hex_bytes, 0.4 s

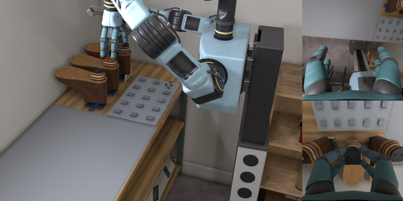R -162 864 1789, 0 100 -1, -34 0 -94, 28, tips 19 -22 131, 19 22 130, -19 26 131, -19 -26 131. L -113 604 1293, 0 100 0, 26 0 97, 112, tips 19 66 131, 19 -66 131, -19 -66 131, -19 66 131. Base. Camera 1088, 1 54 84, 100 -2 0

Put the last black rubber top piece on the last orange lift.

7B08008AE8057F880CE0E8008008008008008008008008008008008007FC7FE7FF800800800000800800800800800800800800800800800800800800800
